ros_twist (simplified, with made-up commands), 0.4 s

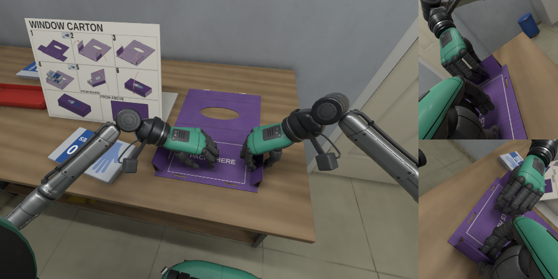R 411 -45 31, 2 -4 -100, -8 100 -4, 10, tips 16 33 123, 21 58 124, 4 58 124, -12 57 120, -28 58 109. L 388 101 23, 6 -27 -96, -17 95 -27, 24, tips 15 -27 124, 20 -67 125, 4 -67 126, -12 -67 122, -28 -69 109. Base. Head 12 45. Camera 128 16 476, 60 15 -78, 21 -98 -2

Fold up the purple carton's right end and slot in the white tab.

right_twist: {linear: {x: 0.001, y: 0.023, z: -0.014}, angular: {x: -0.26, y: -0.03, z: 0.00}}
right_gripper: {position: 0.000}
right_thumb: {thumb_x: 0.005, thumb_y: 0.032, thumb_z: -0.017}
right_index: {index_x: -0.001, index_y: -0.010, index_z: -0.002}
right_middle: {middle_x: 0.000, middle_y: -0.005, middle_z: 0.000}
right_ring: {ring_x: 0.000, ring_y: -0.002, ring_z: 0.000}
right_little: {little_x: 0.000, little_y: 0.000, little_z: 0.000}
left_twist: {linear: {x: 0.000, y: 0.000, z: 0.000}, angular: {x: 0.00, y: 0.00, z: 0.00}}
left_gripper: {position: 0.038}
left_thumb: {thumb_x: 0.000, thumb_y: 0.000, thumb_z: 0.000}
left_index: {index_x: 0.000, index_y: 0.000, index_z: 0.000}
left_middle: {middle_x: 0.000, middle_y: 0.000, middle_z: 0.000}
left_ring: {ring_x: 0.000, ring_y: 0.000, ring_z: 0.000}
left_little: {little_x: 0.000, little_y: 0.000, little_z: 0.000}
cmd_vel: {linear: {x: 0.000, y: -0.001}, angular: {z: -0.002}}
head: {pan: 0.00, tilt: 0.00}
